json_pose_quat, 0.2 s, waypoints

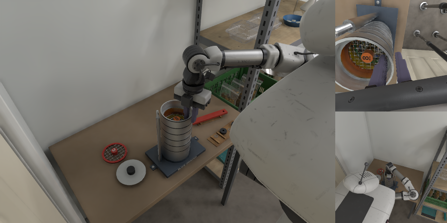R 533 -22 236, -2 4 -100, -95 -32 1, 17. Base. Camera 116 394 809, 58 -44 -68, -62 -79 -2
{"arm": {"position": [0.533, -0.022, 0.236], "rotation": [0.011, -0.812, 0.583, 0.021], "gripper": 0.017}, "base": [0.000, 0.000, 0.000]}

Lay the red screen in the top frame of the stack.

{"arm": {"position": [0.533, -0.022, 0.242]}}
